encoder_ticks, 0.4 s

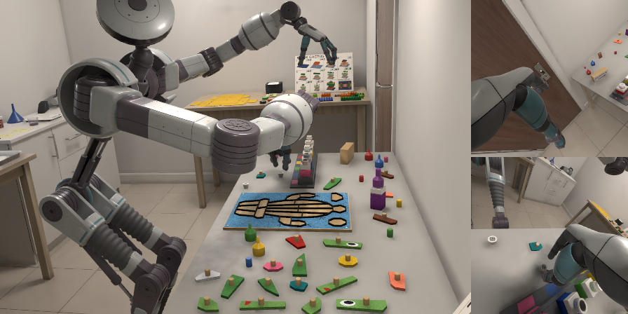R joints 108 23 -83 99 109 -74 -63, 579 124 52, 0 1 -100, -70 72 0, 17, tips 21 32 153, 23 85 154, 9 54 93. L joints 118 81 -58 85 95 -80 -12, 698 636 356, 0 0 -100, -96 30 0, 119, tips 22 14 152, 30 -130 154, 6 -130 154. Torso joints 348. Base. Camera 766 -1417 557, -21 93 -29, 98 20 -8
3281,2307,1098,3177,3290,1206,1333,17,21,32,153,23,85,154,9,54,93,3389,2965,1387,3017,3128,1133,1907,119,22,14,152,30,-130,154,6,-130,154,348,0,0,2048

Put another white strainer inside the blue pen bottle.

3263,2305,1085,3168,3274,1220,1320,18,21,31,153,23,84,154,9,54,93,3389,2966,1387,3017,3128,1133,1907,119,22,14,152,30,-130,154,6,-130,154,348,0,0,2048
